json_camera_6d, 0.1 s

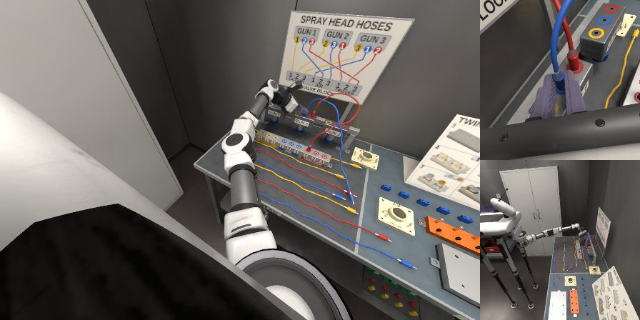R 315 -238 778, 86 27 43, 10 74 -67, 13. Base. Camera 595, 0 -67 -75
{"arm": {"position": [0.315, -0.238, 0.778], "rotation": [0.495, -0.619, -0.609, 0.100, 0.737, -0.668], "gripper": 0.013}, "base": [0.000, 0.000, 0.000]}

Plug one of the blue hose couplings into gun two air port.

{"arm": {"position": [0.314, -0.238, 0.779], "rotation": [0.487, -0.621, -0.615, 0.102, 0.739, -0.666], "gripper": 0.023}, "base": [0.000, 0.000, 0.000]}
